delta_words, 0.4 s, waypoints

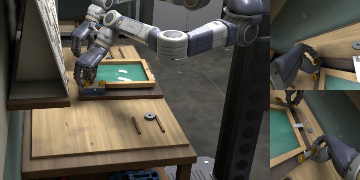R -181 648 1573, 0 100 1, -70 1 -72, 29, tips 15 25 125, 24 68 125, 6 69 125, -10 41 66, -21 39 59. L -143 647 1314, -1 100 0, 75 0 66, 29, tips 15 -25 124, 24 -68 126, 7 -69 125, -10 -40 66, -21 -39 60. Base. Camera 727, 2 46 89, 100 -5 0

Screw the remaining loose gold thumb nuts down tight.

R left 1 down 1 away 1 ccw 39 open 1t500500500i500500500m500500500l500500500 L right 1 ccw 39 tipright 1 close 1t500500500i500500500m500500500r500500500l500500500 B500500500
